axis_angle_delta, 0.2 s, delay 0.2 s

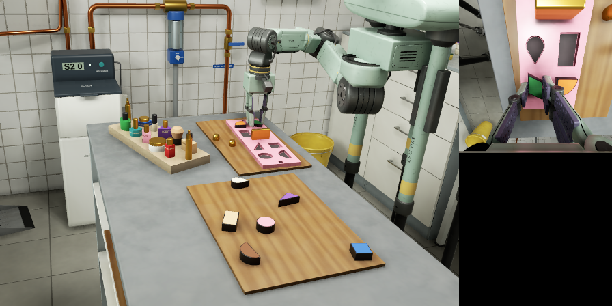R 472 -171 39, 0 0 -100, 100 -5 0, 25. Base. Camera 1038 1103 545, -32 -85 -41, -94 33 5

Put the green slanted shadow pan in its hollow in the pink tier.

position: 0.0 0.0 0.0; rotation: -0.17 -0.79 -0.59 0.1; gripper: 4.0
